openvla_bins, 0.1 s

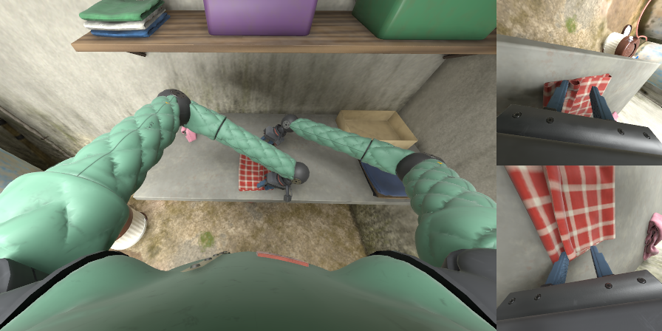R 82 -123 958, -59 40 70, -81 -32 -50, 41. L 73 102 802, -58 35 74, -81 -30 -50, 42. Base. Head 0 55. Camera 1571, 0 -57 -82

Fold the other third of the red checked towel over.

126 127 127 128 128 128 97 126 128 127 128 128 128 96 128 128 128 128 128
